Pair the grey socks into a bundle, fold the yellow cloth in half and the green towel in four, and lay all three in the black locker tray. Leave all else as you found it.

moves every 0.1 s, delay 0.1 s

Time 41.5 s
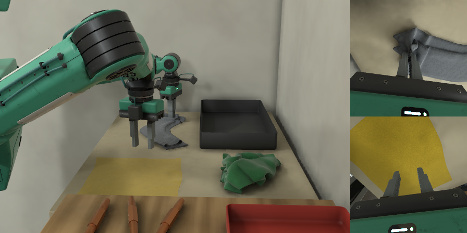C516 R475598512500600501592500461039e468519425 L493618652500600500460500408005e402578663

R486500450499484500500 L491456477501500500500
R486500450499485500500 L490455473502498500500
R486501451499485501500e478517453 L490458468503495500500e506474498
R489500460499488501500e479513461 L490463462505490500500e506462498
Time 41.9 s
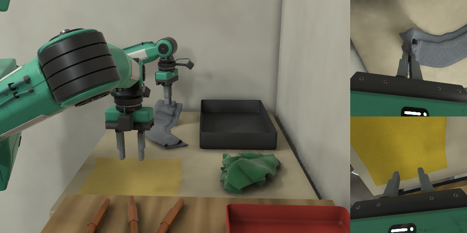C516 R469599491501600500599499483039e461525403 L490601643501600502462502408005e402573664

R492500473500492500500 L489468458508485500500e510457493
R496500486500496500500 L491476454509483501500e514457488
L493483452510482501500e518456483
L497492450510482500500e523458477
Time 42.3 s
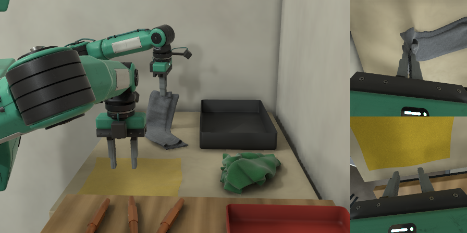C516 R466599482500600501600500494039e454530391 L486589625498599514482513403004e405556661

L501500448509482500500e528460470
L506510450509482500500e534471465
L509518453510482500500e537478461
L509529459510482500500e537490462
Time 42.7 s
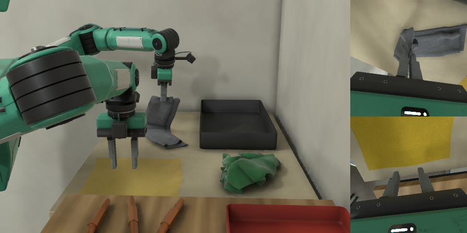C516 R466599482500600500600500494039e454530391 L487591604493596527507528404004e416540650

L508536465510482499500e536503464
L507543473509483499500e534514467
L506545479509484500500
L504536486506489500500
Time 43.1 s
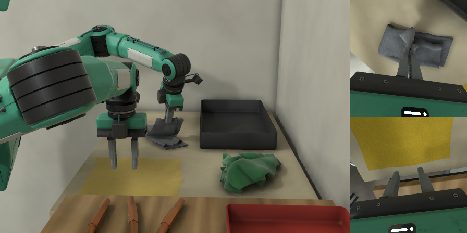C516 R466599482500600500600500494039e454530391 L491607591485591538530541414004e431539634

L502526491
L500513496
hold
hold
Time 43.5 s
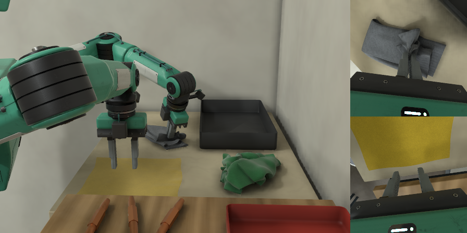C516 R466599482500600500600500494039e454530391 L492617587482590541536545418004e437545629

L499499501
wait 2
L499499501
R498499501 L499499502
hold
R499499501
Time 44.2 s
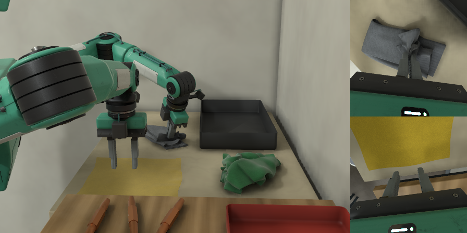C516 R466599482500600501600500494039e454530391 L492617587482590541536544418004e437545629

L499500501
hold
L499499500500500500511
L500497497
L501496494500500499522
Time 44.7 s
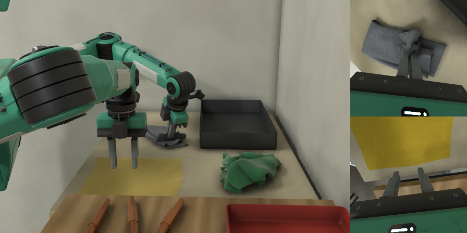C516 R466599482500600500600500494039e454529391 L492617588482590541536544418008e437545629

L502496493
L502492494499500500500
L502482495497500499500
L500475500494500497514
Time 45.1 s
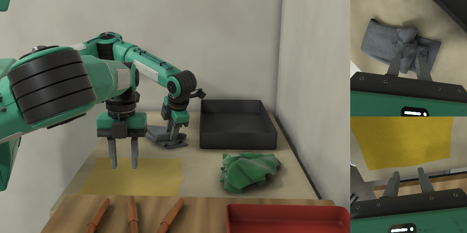C516 R466599482500600501600500494039e454529391 L493615585482590540536544418030e438545627

L496478511488500494500e480494526
L492488521484500493519e469500540
L490500528482500492500e464510546
L491511526482500492516e464518543
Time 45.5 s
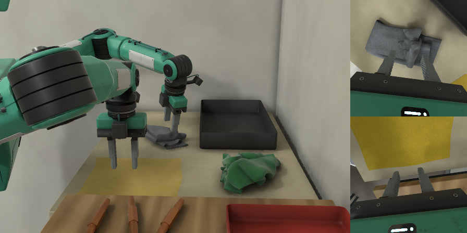C516 R466599482500600501600500494039e454529391 L492607588489596526538528412064e430542637

L493520519483500493500
L496524512486500494500
L498522505492500496500
L499518501
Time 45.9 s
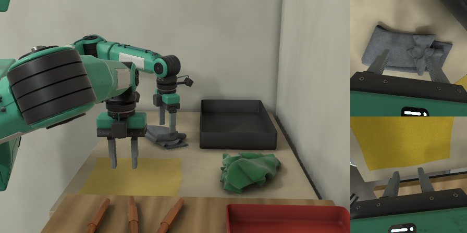C516 R466599482500600501600500494039e454530391 L490614597499600503540503408080e417551652

L499512500
L499508500500500500480
hold
L500502501500500501465
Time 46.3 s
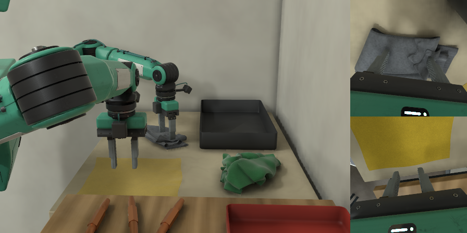C516 R466599482500600501600500494039e454530391 L490620597501600500540500408074e416554654

L501502502
L501502501501500500480
L501502501
L501502502501500500490
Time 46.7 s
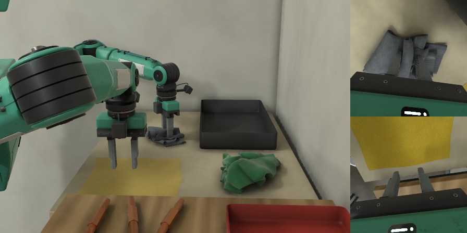C516 R466599482500600500600500494039e454530391 L490620597500600500540500408022e416554654

L501502502500500501490
L501502501500500500492
L500499501500500500492
L499494501501500500492
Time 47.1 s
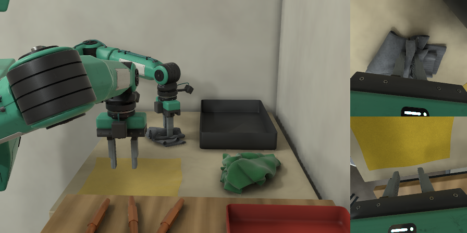C516 R466599482500600500600500494039e454530391 L491620597500600500540500408015e417554653

L498484501501500500493e500489498
L499470500500500500493
L499456500
L501450502
